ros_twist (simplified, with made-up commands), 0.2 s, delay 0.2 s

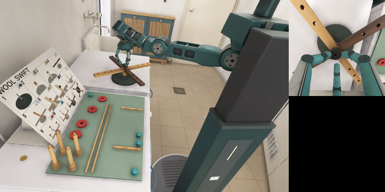R 479 455 133, 0 0 -100, -81 58 0, 34, tips 0 -26 152, 22 12 153, -22 13 153. Base. Camera -563 505 621, 79 -17 -58, -12 -99 12

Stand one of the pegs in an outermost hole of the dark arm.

twist: {linear: {x: -0.174, y: 0.150, z: 0.035}, angular: {x: 0.04, y: -0.01, z: 0.66}}
gripper: {position: 0.014}
thumb: {thumb_x: 0.000, thumb_y: 0.026, thumb_z: -0.014}
index: {index_x: -0.045, index_y: -0.027, index_z: -0.025}
middle: {middle_x: 0.045, middle_y: -0.027, middle_z: -0.025}
cmd_vel: {linear: {x: 0.000, y: 0.000}, angular: {z: 0.00}}
